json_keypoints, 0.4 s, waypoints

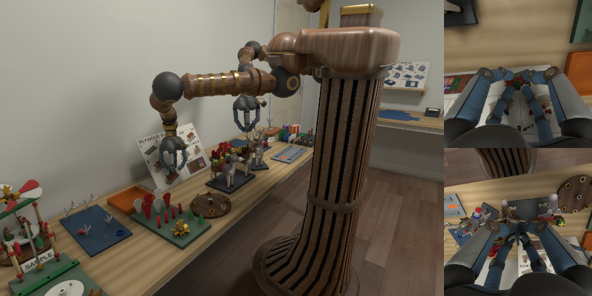R 332 122 318, 0 -6 -100, 79 61 -4, 8, tips 0 -14 178, 13 0 178, 0 14 179, -14 -1 178. L 628 373 112, -1 0 -100, -65 76 0, 34, tips 0 27 178, 27 0 179, 0 -26 178, -26 0 179. Base. Camera -380 1232 711, 58 -73 -35, -79 -62 -2
{"right": {"points": [332.4, 128.7, 437.7, 321.2, 113.1, 318.5, 343.2, 130.0, 317.4], "thumb": [0.0, -13.6, 178.5], "index": [13.3, -0.2, 178.5], "middle": [-0.5, 13.7, 178.9], "ring": [-14.4, -0.6, 178.4]}, "left": {"points": [629.1, 373.5, 232.0, 610.8, 393.8, 112.1, 645.4, 352.8, 111.9], "thumb": [0.0, 26.9, 178.3], "index": [26.8, 0.2, 178.7], "middle": [-0.1, -26.4, 178.4], "ring": [-26.2, 0.3, 178.6]}, "base": [0.0, 0.0, 0.000]}

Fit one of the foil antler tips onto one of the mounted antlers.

{"right": {"points": [331.8, 128.7, 440.7, 324.2, 115.4, 321.3, 338.7, 129.1, 320.5], "thumb": [0.0, -9.2, 176.2], "index": [6.0, 0.0, 175.2], "middle": [-0.4, 5.9, 175.0], "ring": [-7.9, -0.4, 174.9]}, "left": {"points": [629.0, 374.1, 231.7, 610.5, 394.5, 111.8, 645.4, 353.3, 111.6], "thumb": [0.0, 27.0, 178.3], "index": [27.1, 0.2, 178.4], "middle": [-0.1, -26.8, 178.5], "ring": [-26.5, 0.3, 178.7]}, "base": [0.0, 0.1, 0.000]}
